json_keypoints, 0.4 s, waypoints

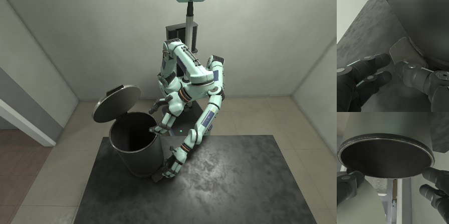R 607 -468 415, -11 -75 -65, 99 -15 1, 89, tips 0 -56 176, 15 55 178, -15 55 178. L 723 -475 38, 33 -82 -48, -87 -7 -49, 3, tips 0 13 176, 15 -13 178, -15 -13 178. Camera 1037 -519 968, -62 18 -76, 34 94 -5
{"right": {"points": [620.1, -377.0, 492.9, 552.9, -459.3, 415.0, 660.5, -475.8, 415.7], "thumb": [0.0, -56.3, 176.3], "index": [15.2, 55.0, 177.8], "middle": [-15.2, 55.1, 177.7]}, "left": {"points": [683.0, -377.6, 95.3, 712.5, -476.2, 32.5, 732.8, -474.6, 43.8], "thumb": [0.0, 13.3, 176.4], "index": [15.2, -12.5, 177.8], "middle": [-15.2, -12.5, 177.8]}}

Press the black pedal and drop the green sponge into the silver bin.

{"right": {"points": [636.8, -289.2, 492.8, 569.0, -371.4, 415.4, 676.5, -388.3, 415.6], "thumb": [0.0, -56.2, 176.3], "index": [15.2, 54.8, 177.8], "middle": [-15.2, 55.3, 177.7]}, "left": {"points": [682.0, -378.9, 95.1, 705.0, -477.1, 27.6, 737.4, -475.0, 45.8], "thumb": [0.0, 26.9, 180.1], "index": [15.2, -12.8, 177.9], "middle": [-15.2, -12.9, 177.9]}}
